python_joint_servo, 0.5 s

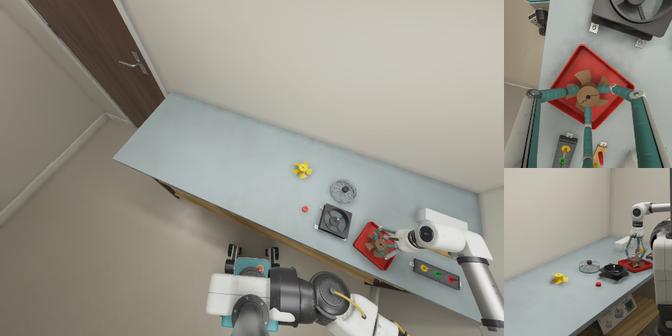R joints 74 123 -76 116 -82 81 -153, 233 -554 47, 0 0 -100, 84 -55 0, 38, tips 0 -26 199, 22 12 199, -22 13 199. Torso joints 280. Base. Camera 118 -7 935, 45 4 -89, 8 -100 -1
arm.servo_j([1.299, 2.151, -1.335, 2.023, -1.431, 1.416, -2.677])
arm.gripper.move(0.038)
arm.move_thumb(0.000, -0.026, 0.199)
arm.move_index(0.022, 0.012, 0.199)
arm.move_middle(-0.022, 0.013, 0.199)
torso.move(0.280)
base.move(0.000, 0.000, 0.000)

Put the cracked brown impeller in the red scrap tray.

arm.servo_j([1.296, 2.148, -1.357, 2.025, -1.442, 1.391, -2.675])
arm.gripper.move(0.024)
arm.move_thumb(0.000, -0.020, 0.198)
arm.move_index(0.013, 0.008, 0.197)
arm.move_middle(-0.013, 0.008, 0.197)
